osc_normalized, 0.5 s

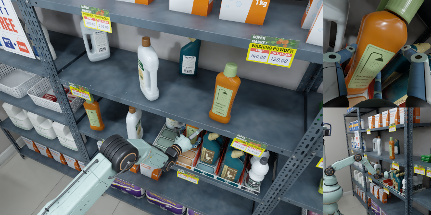R 761 -266 143, 96 -29 0, -29 -96 -2, 93, tips 0 -56 147, 45 29 148, -45 29 147. Base. Camera -38 -436 1071, 66 30 -69, 41 -91 0

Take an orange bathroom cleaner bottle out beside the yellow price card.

[0.004, -0.001, 0.009, 0.000, 0.000, 0.000, -0.10, 0.000, 0.000, 0.000, 0.000, 0.000, 0.000, 0.000, 0.000, 0.000, 0.000, 0.000, 0.000]
